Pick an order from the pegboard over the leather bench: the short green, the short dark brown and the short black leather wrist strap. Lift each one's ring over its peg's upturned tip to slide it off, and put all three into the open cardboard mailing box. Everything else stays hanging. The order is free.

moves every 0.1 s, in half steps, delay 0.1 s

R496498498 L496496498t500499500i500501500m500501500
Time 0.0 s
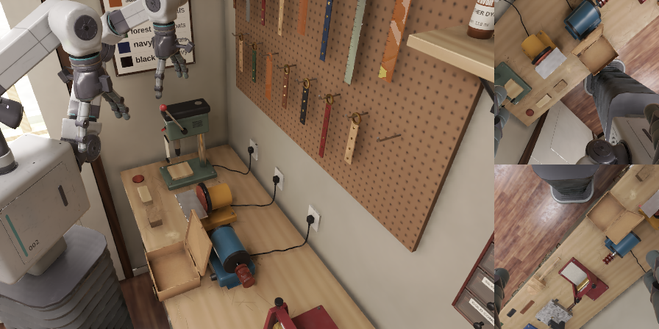C537 R419615435500600500533500594126t500425646i512574647m488574647e349602388 L445622511500600500467500406126t500575645i512426647m488426647e376609556

L499504502497494497500t500494500i500506500m500506500e504510515
L508514508490486493500t500488500i500512500m500512500e508524536
L519526517480474487500t500489500i500511500m500511500e502538555
L528538525471464481500t500491500i500511500m500511500
L532550531466456479500t500493500i500511500m500511500
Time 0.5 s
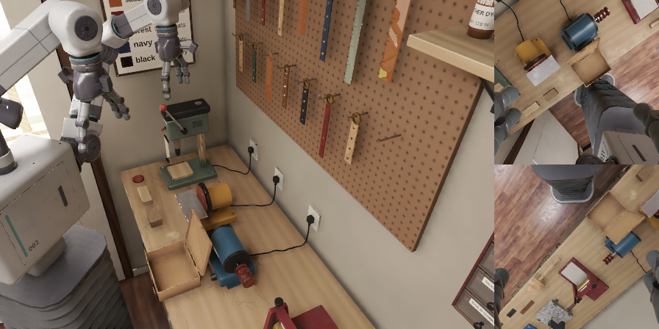C537 R419615435500600500533500594126t500425646i512574647m488574647e349603388 L450628514511599487484488402105t500562646i512440647m488440647e376617568

L534552532462452477500t500494500i500511500m500511500
L534556532459450478500t500494500i500511500m500511500
L532556531459452480500t500494500i500511500m500511500
R496498494 L533556530458452482500t500493500i500511500m500511500e466598568
L533556530456452481500t500492500i500511500m500511500e447586551
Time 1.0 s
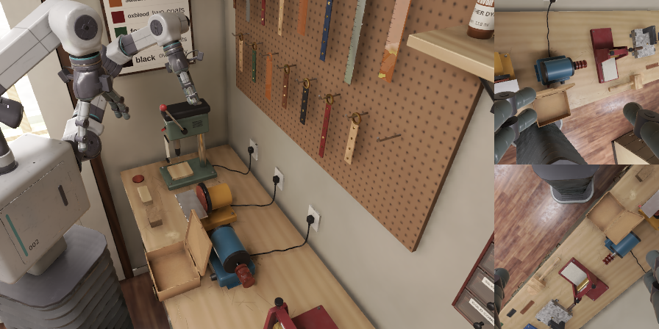C537 R419615435500600500533500594126t500425646i512574647m488574647e349602387 L461644523541583463522451416078t500552646i512457647m488457647e368641589

L530556531455454483500t500491500i500512500m500512500e437580540
L528558532453456484500t500491500i500505500m500505500e433574530
L529556534453456484500t500491500i500505500m500505500
L528554536450456485500t500491500i500503500m500503500
L529556534449458487500t500500499i500502499m500502499
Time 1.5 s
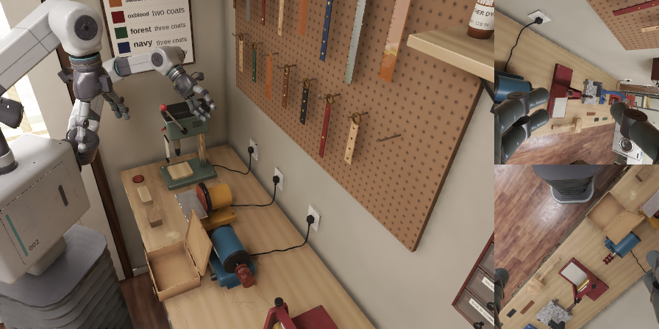C537 R419615435500600500533500594126t500425646i512574647m488574647e349602387 L471659532570555454539417461054t500539646i512467647m488467647e350658596

L530554532447460486500t500492498i500509498m500509498
L529548530447462486500t500497500i500501500m500501500
L529546530447464486500t500495500
L529542528445464487500t500495500i500502500m500502500
L531538524443466486500t500498500i500499500m500499500
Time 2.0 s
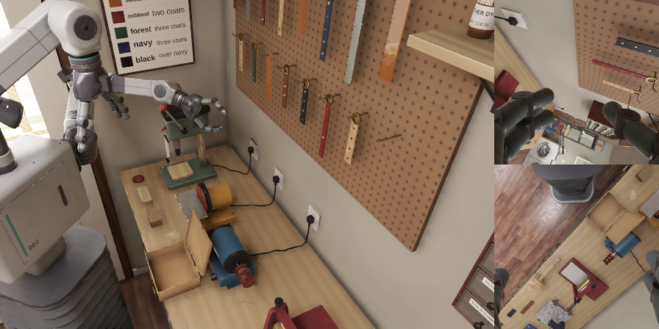C537 R419615435500600500533500594126t500425646i512574647m488574647e349602388 L480673541590522463532408522045t500533645i512470646m488470646e340665595

L531528520444468489500
L533518514442468488500
L535510509441468490500
L536500503440468492500i500499500m500499500
L538484497442468492500e572508509
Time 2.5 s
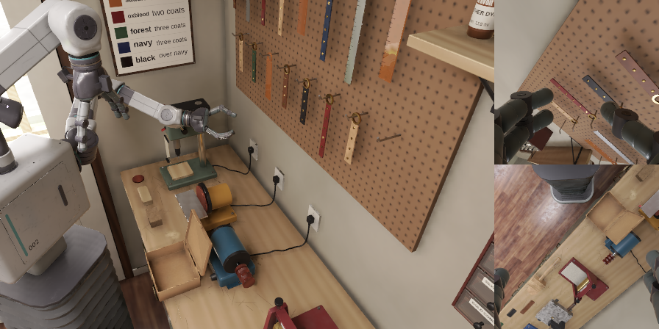C537 R419615435500600500533500594126t500425646i512574647m488574647e349602387 L490677546599499486509433574045t500532645i512470646m488470646e350662597

L542470490442466492500
L544454478441464494500
L548440469443462495500
L549432462450460496500
L546426459457460494500
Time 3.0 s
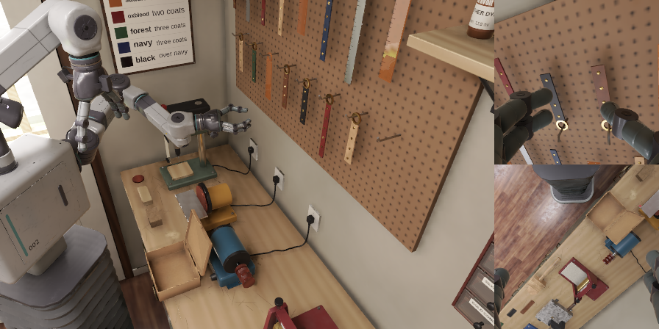C537 R419615435500600500533500594126t500425646i512574647m488574647e349603388 L503665541597496522477481595045t500532645i512469646m488469646e382674597

L536434461467466496500
L523446471476476496500
L510462482486486496500
hold
L494490499499498497500
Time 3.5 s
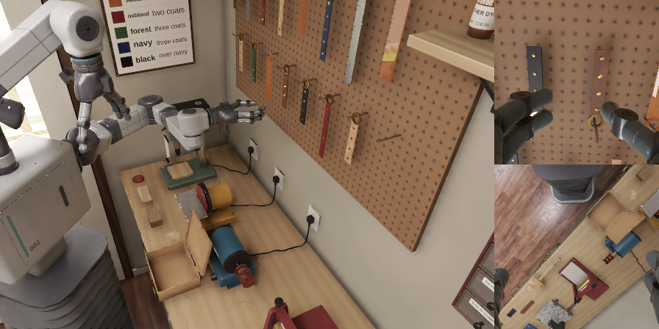C537 R419615435500600500533500594126t500425646i512574647m488574647e349602388 L510655536591501541459499591045t500532645i512469646m488469646e406685586

hold
hold
hold
L498496495
L496494494
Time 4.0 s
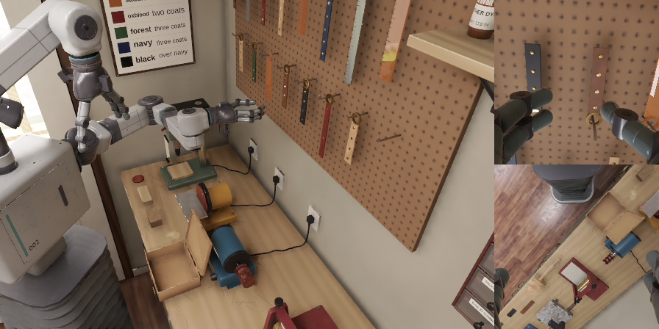C537 R419615435500600500533500594126t500425646i512574647m488574647e349603388 L510655536591500541459500591045t500532645i512469646m488469646e407686586

L494492493
hold
hold
hold
L510492513t500499500i500501500m500501500
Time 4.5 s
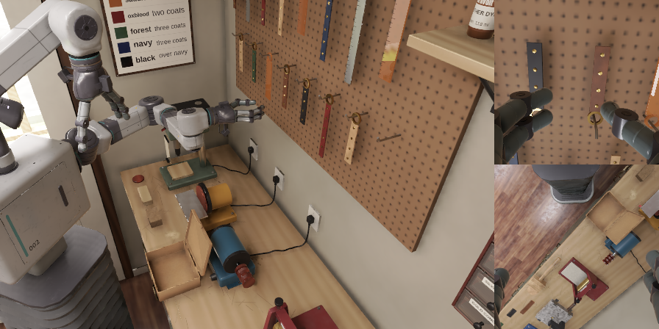C537 R419615435500600500533500594126t500425646i512574647m488574647e349602388 L510654535591500541459500591045t500532645i512469646m488469646e407686586

L523488527
L537480546t500495500i500503500m500503500
L550474561t500499500i500500501m500500501
L558472569t500497500i500503500m500503500
L557476564500500500500t500499500i500502500m500502500
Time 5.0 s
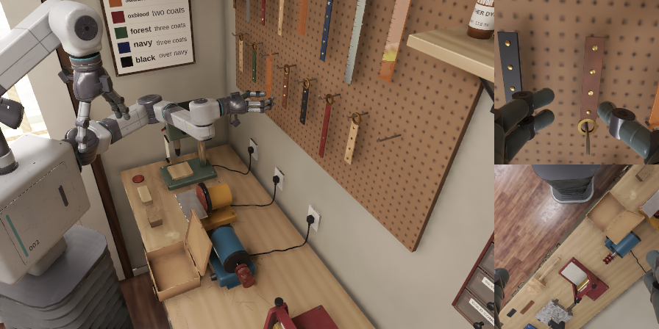C537 R419615435500600500533500594126t500425646i512574647m488574647e349603388 L522650549591500542458500591041t500529645i512471647m488471647e406685587

L549482547t500497499e509496495
L543488532t500500501
L534490521t500501500
L527494514
L512494507
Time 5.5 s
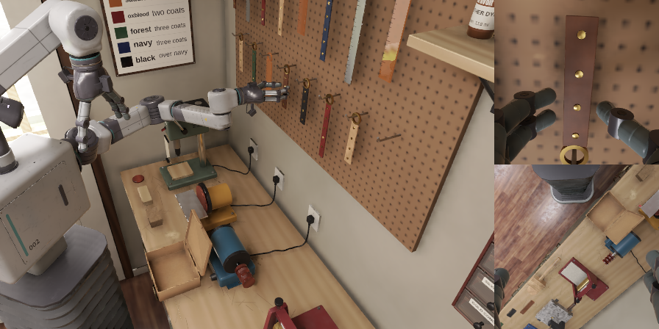C537 R419615435500600500533500594126t500425646i512574647m488574647e349602387 L534647559591500542458500591038t500528645i512472647m488472647e409685584

L502496501
hold
hold
hold
hold
L494496499
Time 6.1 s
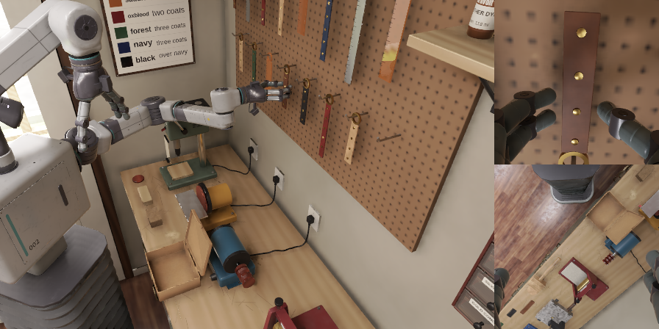C537 R419615435500600500533500594126t500425646i512574647m488574647e349602387 L535647559591500542458500591039t500529645i512472647m488472647e410685584

hold
L494494499
hold
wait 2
L497496497
L500496496t500498500i500503500m500503500
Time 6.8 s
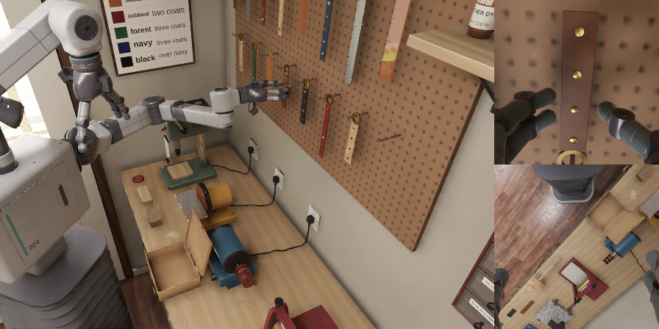C537 R419615435500600500533500594126t500425646i512574647m488574647e349602387 L535647559591500542458500591039t500529645i512472647m488472647e409685584

Lt500496500i500505500m500505500
Lt500496500i500505500m500505500
Lt500496500i500505500m500505500
Lt500496500i500505500m500505500
Lt500496500i500505500m500505500
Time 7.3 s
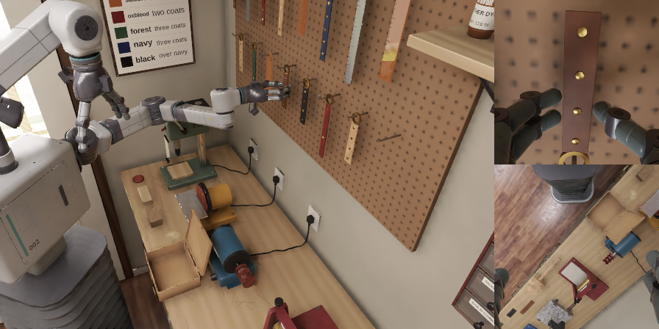C537 R419615435500600500533500594126t500425646i512574647m488574647e349602387 L535647559591500542458500591027t500523645i512479647m488479647e410685584

Lt500496500i500505500m500505500
Lt500499499i500501499m500501499
Lt500495498i500503498m500503498
Lt500493498i500504498m500504498
hold
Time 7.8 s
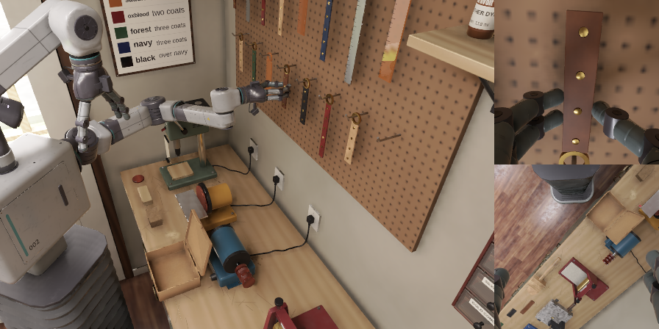C537 R419615435500600500533500594126t500425646i512574647m488574647e349602387 L535647559591500542458500591024t500522645i512481646m488481646e410685584

hold
L494490498
L493484497
L488482493
L482484490
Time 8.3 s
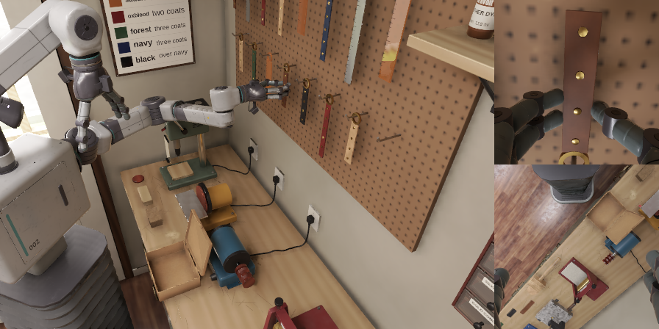C537 R419615435500600500533500594126t500425646i512574647m488574647e349602387 L534645558591500542458500591024t500522645i512481646m488481646e410685584

L476488490
L471490487
L465490485
L462488481
L460488481
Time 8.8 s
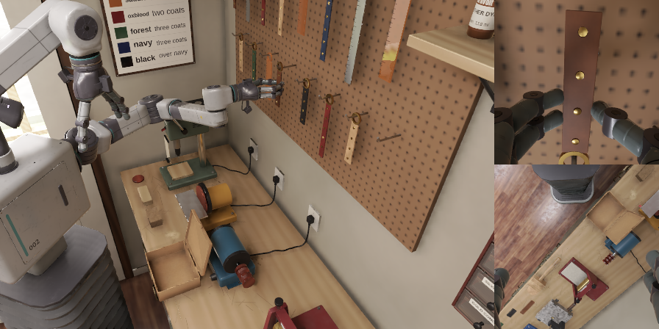C537 R419615435500600500533500594126t500425646i512574647m488574647e349602387 L527643555591500542458500591024t500522645i512481646m488481646e407684586

L459490480
L455496478
L452500475501500503500
L459504465502504512500
L463510454499510522500
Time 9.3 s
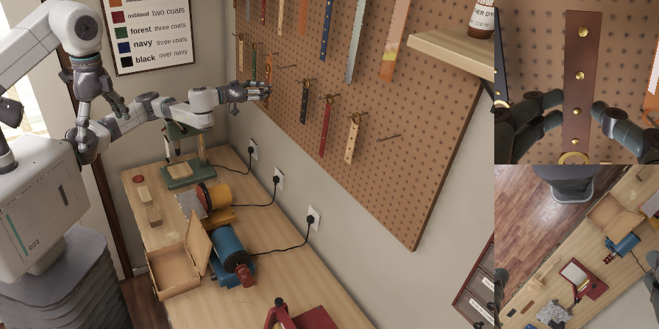C537 R419615435500600500533500594126t500425646i512574647m488574647e349602387 L516644548591503540460498591024t500522645i512481646m488481646e404682588

L464516443501514529500
L461518439502514531500
L460520437501514533500
L458524436501516533500
L460528437501516533500e523494486
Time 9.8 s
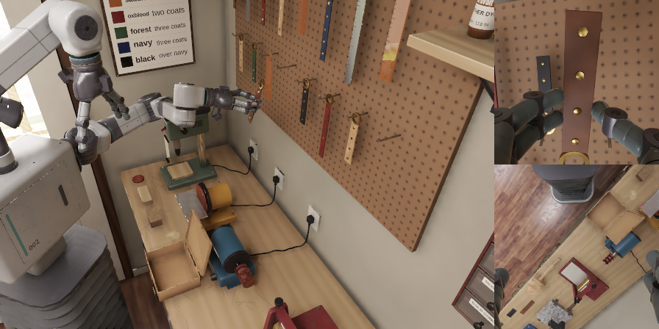C537 R419615435500600500533500594126t500425646i512574647m488574647e349602387 L506651532591530528475488596024t500522645i512481646m488481646e409682585

L459530439501516533500
L457530438502516531500
L459534439502516531500
L459538439504518532500
L459542439504518532500
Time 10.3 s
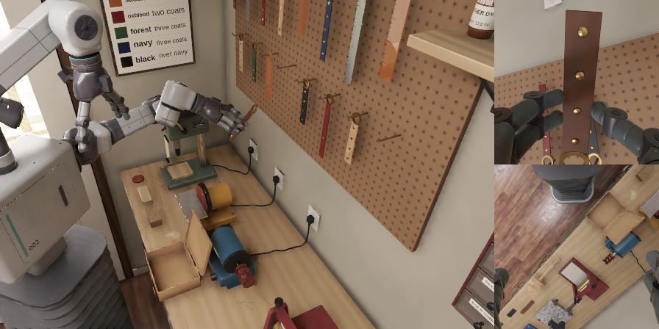C537 R419615435500600500533500594126t500425646i512574647m488574647e349602388 L495662515582556515495481598024t500522645i512481646m488481646e416682580

L457544438504518532500
L456546442502518531500
L456552442502520531500
L457556444504520530500
L455560443504520530500
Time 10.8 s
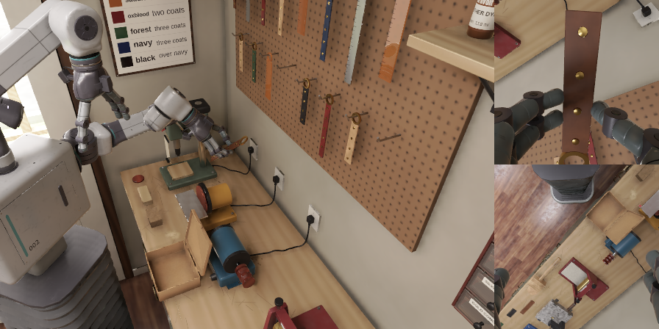C537 R419615435500600500533500594126t500425646i512574647m488574647e349602388 L484677499564577504519480596024t500522645i512481646m488481646e422683574

L452564444505520528500
L451570446505522528500e507502494
L452572451503522528500e500492500
L450576454503522528500
L452576460504522526500
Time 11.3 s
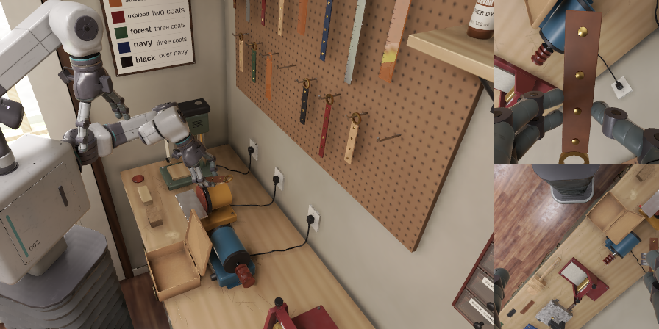C537 R419615435500600500533500594126t500425646i512574647m488574647e349602388 L471698485541591497543484589024t500522645i512481646m488481646e424685571

L451584461506522527500
L451584463505522524500
L452584470506522522500
L451584477506520522500
L450586480505522519500
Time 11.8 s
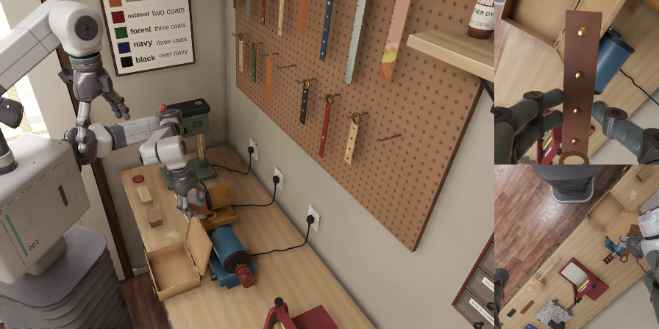C537 R419615435500600500533500594126t500425646i512574647m488574647e349602388 L457723476518598496563492577024t500522645i512481646m488481646e426692568

L450588485505522519500
L450590489505520518500e496524500
L450588494505520518500
L451590498505522518500
L451590503505522518500
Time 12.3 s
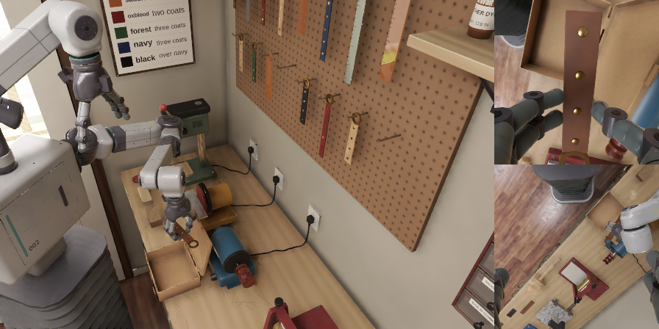C537 R419615435500600500533500594126t500425646i512574647m488574647e349603388 L444748474500600499578500562024t500522645i512481646m488481646e425700568

L449590506504522515500
L451588512505520513500
L452582514505520513500
L456574516505518513500
L466558514504514511500
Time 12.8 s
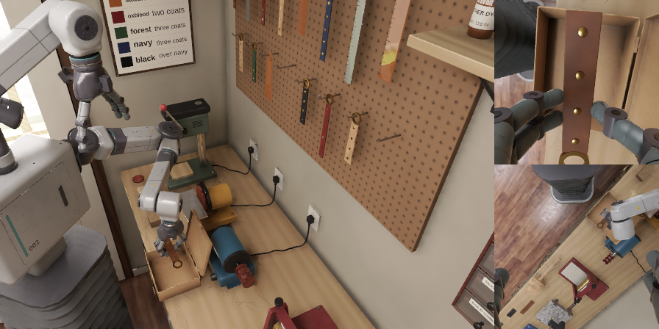C537 R419615435500600500533500594126t500425646i512574647m488574647e349602388 L431773478486599506588510546024t500522645i512481646m488481646e421708568

L479536508502510505500
L488516503
hold
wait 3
L498498499
hold
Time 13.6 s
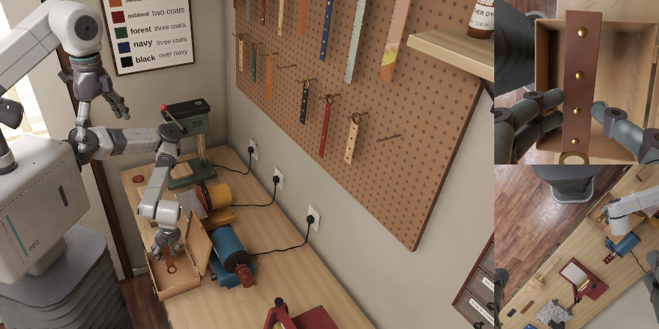C537 R419615435500600500533500594126t500425646i512574647m488574647e349602388 L429778479484598507590511542024t500522645i512481646m488481646e420710568

hold
hold
L501512503499500497500
L506532507497500492500
L509554508496500485500
L509570508494500480500
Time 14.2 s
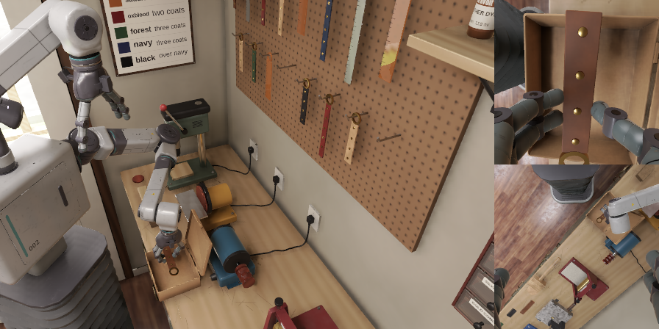C537 R419615435500600500533500594126t500425646i512574647m488574647e349602388 L430785480490599505590507542024t500522645i512481646m488481646e418711570

L504576506494500480500e481516509
L498570504495500482500e485516504
L498554499497500488500
L496536498t500495499i500503500m500503500
L498514499t500498500i500501500m500501500
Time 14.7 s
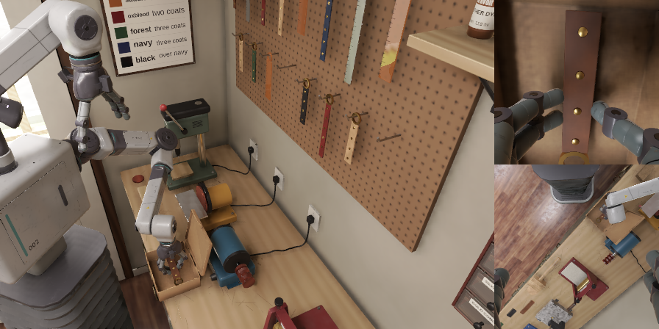C537 R419615435500600500533500594126t500425646i512574647m488574647e349602388 L431802481502600502591498542024t500522645i512480646m488480646e415716570

Lt500501500i500500499m500499500
Lt500502500i500499500
Lt500502500i500498500m500498500
Lt500502500i500497500m500497500
Lt500503500i500495500m500495500
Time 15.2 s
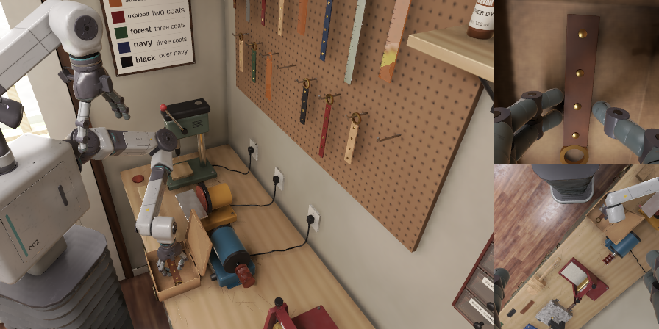C537 R419615435500600500533500594126t500425646i512574647m488574647e349602388 L432803481502600501591498542029t500524646i512478646m488478647e415716570

hold
Lt500502500i500497500
hold
hold
L496498498
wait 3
L499478497500500504500t500502500i500498500m500498500
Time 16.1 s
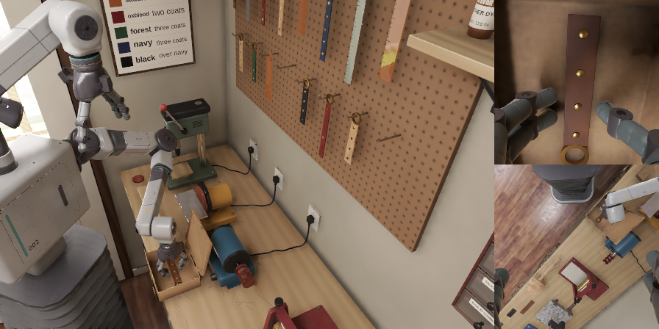C537 R419615435500600500533500594126t500425646i512574647m488574647e349602388 L431803481502600502591497542036t500527646i512474646m488474647e415716570

L501456498502500510500
L505432498505500518500
L508412497508498521500
L511400490509492515500
L512396481508486506500
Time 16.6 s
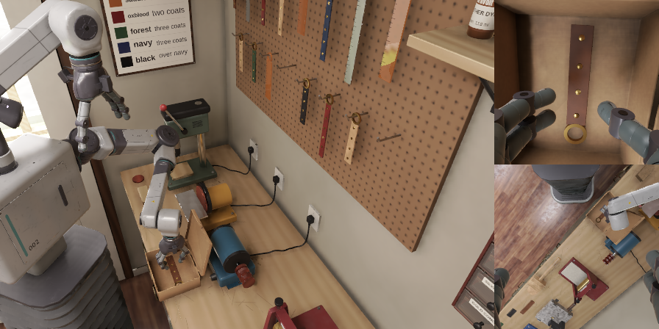C537 R419615435500600500533500594126t500425646i512574647m488574647e349602388 L433787481490599505590507543040t500529646i512472647m488472647e419710569

L517398477507480494500
L524398475504474486500
L529396478502472481500e525472483
L534400482503474477500e526472481
L539408486501474477500e521478483
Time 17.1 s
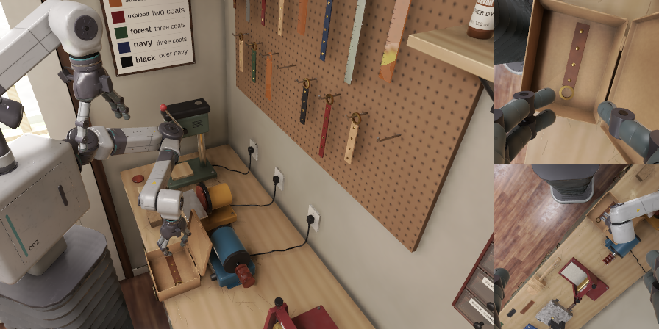C537 R419615435500600500533500594126t500425646i512574647m488574647e349602388 L440759475498600507578497562040t500529646i512472647m488472647e426704565

L543410490500474476500e518472488
L546416498500474474500e516474489
L549424502500476474500
L554426506497478472500
L554430510497478471500e506468502
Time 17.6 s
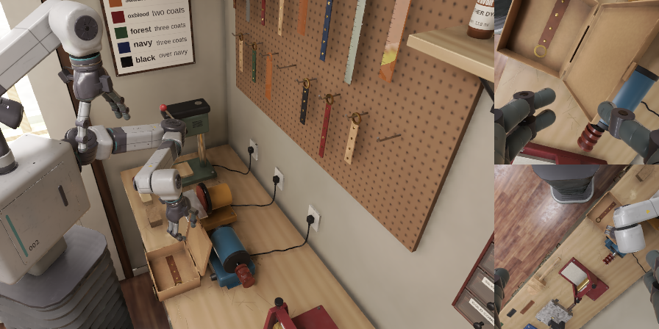C537 R419615435500600500533500594126t500425646i512574647m488574647e349602388 L454736474520598509559481579040t500529646i512472647m488472647e429697562

L556434516497478471500e503458508
L559436519496480470500
L558442521496482470500
L560442524496482468500
L561446526496482468500
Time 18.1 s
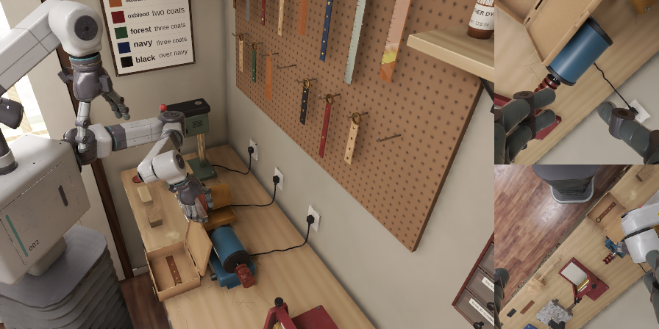C537 R419615435500600500533500594126t500425646i512574647m488574647e349602388 L472719480544589512535471589040t500529646i512472647m488472647e429690565

L560448528494482469500
L561448531495482467500
L560448533495484467500
L557452534495486467500
L560450537495484467500
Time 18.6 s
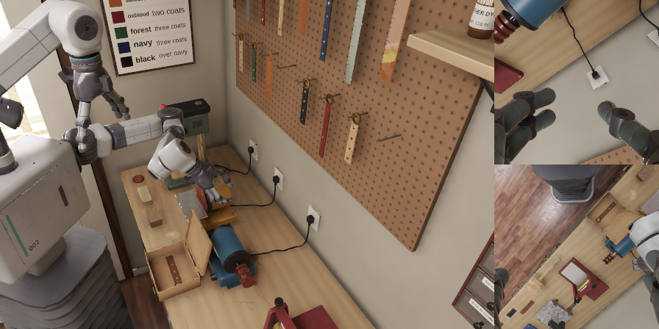C537 R419615435500600500533500594126t500425646i512574647m488574647e349602388 L490705489566573517511469594040t500529646i512472647m488472647e426688568

L558448536495484467500
L556448537495486467500
L555448539494486465500
L551448537495486465500e491492511
L551444539495486465500e495496507
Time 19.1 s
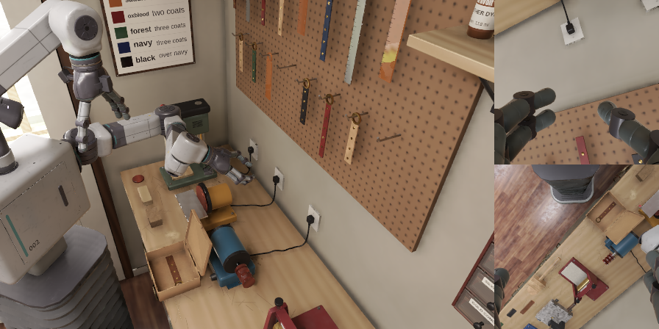C537 R419615435500600500533500594126t500425646i512574647m488574647e349602388 L507691500583551524488475596040t500529646i512472647m488472647e424687571

L548440540495486465500e496504505
L542442538495488467500
L538434538495488467500
L534434537495488465500
L532430536496488463500
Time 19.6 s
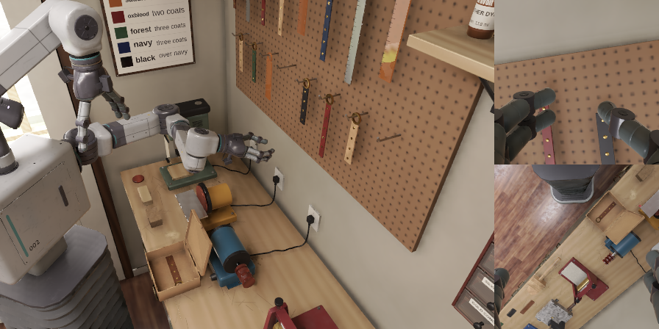C537 R419615435500600500533500594126t500425646i512574647m488574647e349602388 L520675512591525533469486594040t500529646i512472647m488472647e423688572

L525432533496490468500
L520432528497490471500
L513446521497492477500
L505464513498496484500
L499480506500498491500
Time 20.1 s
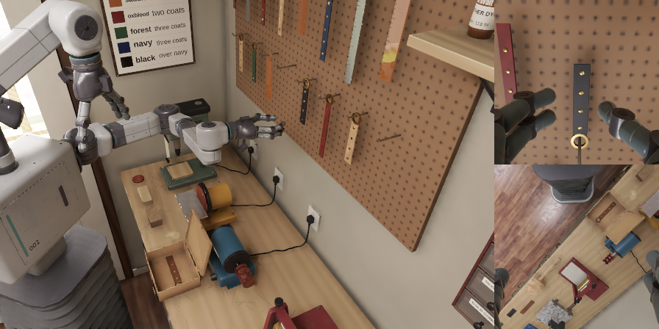C537 R419615435500600500533500594126t500425646i512574647m488574647e349602388 L527658520591502541459499591040t500529646i512472647m488472647e424687571

hold
hold
L496496498
L498494499t500499500m500501500
L507488503i500501500
L518482508
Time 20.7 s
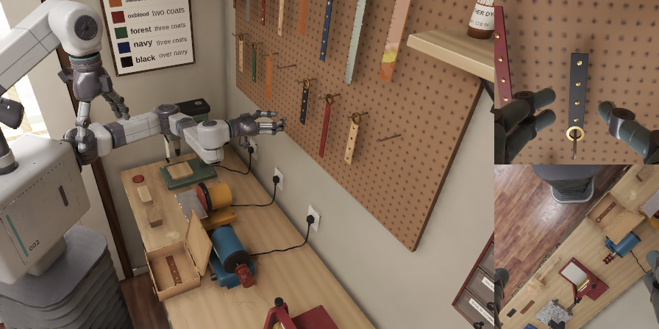C537 R419615435500600500533500594126t500425646i512574647m488574647e349602388 L528657521591500542458500591039t500529646i512472647m488472647e425687571

L532472516
L542462523
L547462523
L547470523e513488484
L543480521e509486489
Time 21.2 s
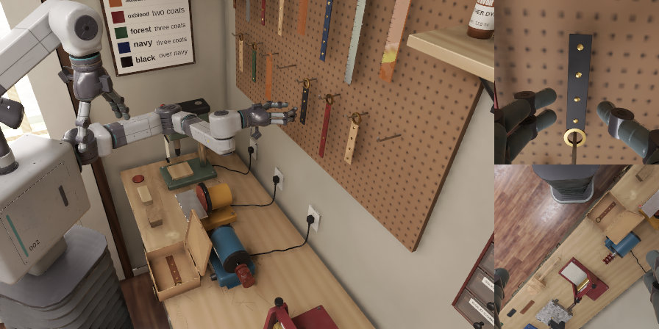C537 R419615435500600500533500594126t500425646i512574647m488574647e349602388 L539649526591501542458500591038t500528646i512473647m488473647e428685567

L536486518e509492489
L527492514
L520494509
L509494504501500498500
hold
